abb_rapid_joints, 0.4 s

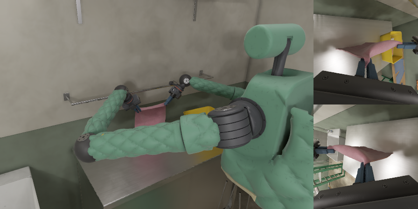R joints 55 47 -54 105 83 -66 33, 832 -144 302, 23 61 -76, 31 -79 -53, 3. L joints 67 41 -68 97 95 -63 19, 858 74 302, 8 -64 -76, -50 -69 53, 7. Torso joints 921. Base. Camera -270 881 948, 70 -59 -40, -64 -77 3
T_ROB_R: MoveAbsJ [55.4,46.5,-54.1,105.4,83.2,-65.6,33.0], vmax, fine, tool0;
T_ROB_R: g_MoveTo 2.6;
T_ROB_L: MoveAbsJ [67.2,41.0,-68.0,96.7,95.3,-63.5,18.6], vmax, fine, tool0;
T_ROB_L: g_MoveTo 6.9;
Set_torso [921.3];
Set_base [0.0,0.0,0.0];

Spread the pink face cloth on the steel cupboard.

T_ROB_R: MoveAbsJ [51.9,48.2,-54.7,109.2,83.1,-64.7,35.8], vmax, fine, tool0;
T_ROB_R: g_MoveTo 0.2;
T_ROB_L: MoveAbsJ [64.9,43.5,-69.5,100.8,95.7,-62.7,21.1], vmax, fine, tool0;
T_ROB_L: g_MoveTo 5.8;
Set_torso [920.1];
